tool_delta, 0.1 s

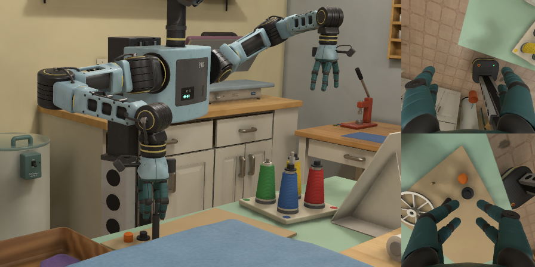R -98 449 1367, 0 100 1, -25 -1 97, 29, tips 19 -23 131, 19 23 131, -19 22 131, -19 -22 131. L 417 208 2008, 0 100 0, -49 0 -87, 112, tips 19 66 131, 19 -66 131, -19 -66 131, -19 66 131. Base. Camera 524, 1 19 98, 100 -3 0

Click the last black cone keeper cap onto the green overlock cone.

R503499513501501500501t500499500i500500500m500500500r500499500 L500500500500500500500 B500500500
